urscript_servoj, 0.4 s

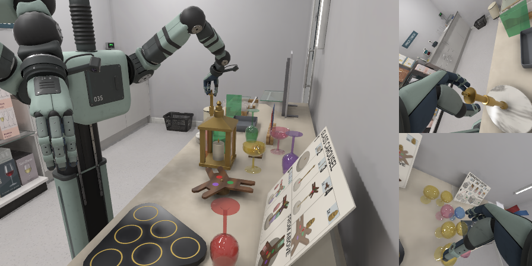R joints 158 50 37 111 74 -1 -13, 486 -364 349, 0 0 -100, 87 -50 0, 81, tips 13 -10 103, 18 89 104, 3 90 105, -11 90 102. L joints 128 4 -72 111 -16 -45 106, 211 564 256, 1 0 -100, 93 -36 1, 40, tips 12 -13 105, 20 -66 106, 5 -66 105, -8 -34 55. Torso joints 815. Base. Camera 882 -578 513, -52 79 -33, 84 54 -1
servoj([2.7506, 0.8675, 0.6482, 1.9290, 1.2833, -0.0196, -0.2288]) # right
rq_move(0) # right
set_thumb([0.013, -0.010, 0.103]) # right
set_index([0.018, 0.089, 0.104]) # right
set_middle([0.003, 0.090, 0.105]) # right
set_ring([-0.011, 0.090, 0.102]) # right
servoj([2.2279, 0.0782, -1.2556, 1.9452, -0.2798, -0.7915, 1.8511]) # left
rq_move(128) # left
set_thumb([0.012, -0.013, 0.105]) # left
set_index([0.020, -0.066, 0.106]) # left
set_middle([0.005, -0.066, 0.105]) # left
set_ring([-0.008, -0.034, 0.055]) # left
set_torso([0.815])
set_base([0.000, 0.000, 0.0000])

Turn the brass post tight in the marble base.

servoj([2.2385, 0.0985, -1.2428, 1.9165, -0.2686, -0.8467, 1.9106]) # left
rq_move(212) # left
set_thumb([0.012, -0.026, 0.105]) # left
set_index([0.020, -0.055, 0.106]) # left
set_middle([0.005, -0.052, 0.105]) # left
set_base([0.000, 0.000, 0.0001])
